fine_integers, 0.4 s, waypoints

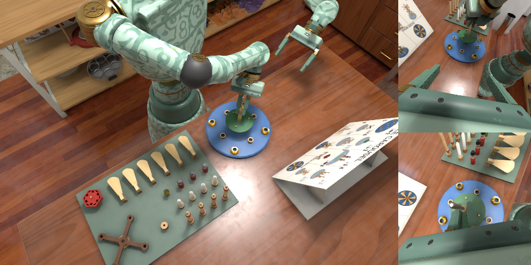R 433 -27 900, 20 -54 -82, -94 -35 1, 13. L 454 255 944, -6 -77 -63, -100 9 0, 110. Base. Camera 716 -517 1765, -35 33 -88, 75 66 -5
43318,-2654,89989,22205,-15412,6977,1280,45449,25527,94445,16075,-17549,7684,11000,0,0,0

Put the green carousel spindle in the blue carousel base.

43252,-2709,89081,22213,-15417,6981,17,45444,25510,94457,16076,-17550,7684,11000,1,0,0
